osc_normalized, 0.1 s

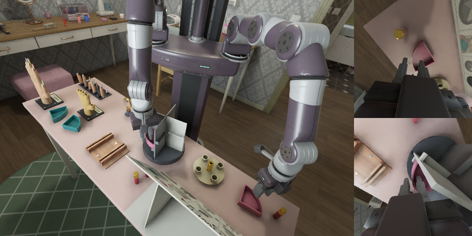R 429 -91 93, -2 5 -100, -57 82 5, 20. L 519 361 65, 0 0 -100, 45 -89 0, 30. Base. Camera 871 96 618, -74 -12 -66, -24 97 9

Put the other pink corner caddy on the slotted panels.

[-0.005, -0.075, 0.073, -0.002, -0.013, 0.014, 0.57, 0.001, 0.003, -0.059, 0.000, 0.000, 0.000, 0.36, 0.000, 0.000, 0.000]
